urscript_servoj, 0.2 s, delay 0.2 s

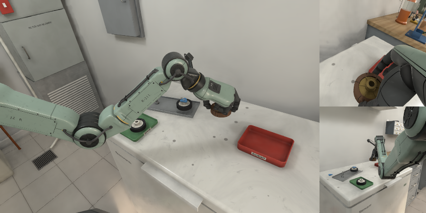R joints 60 44 81 -5 -82 39, 488 -659 117, 37 -3 -93, -5 -100 2, 45, tips 21 12 149, 20 100 150, 8 54 76, -14 52 67. Torso joints 556. Camera -93 -689 547, 74 35 -58, 34 -93 -13
servoj([1.0389, 0.7751, 1.4091, -0.0888, -1.4396, 0.6804])
rq_move(154)
set_thumb([0.021, 0.012, 0.149])
set_index([0.020, 0.100, 0.150])
set_middle([0.008, 0.054, 0.076])
set_ring([-0.014, 0.052, 0.067])
set_torso([0.556])

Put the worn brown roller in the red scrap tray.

servoj([1.1397, 0.9061, 1.0918, -0.0577, -1.2353, 0.6522])
rq_move(188)
set_thumb([0.022, 0.024, 0.148])
set_index([0.021, 0.089, 0.149])
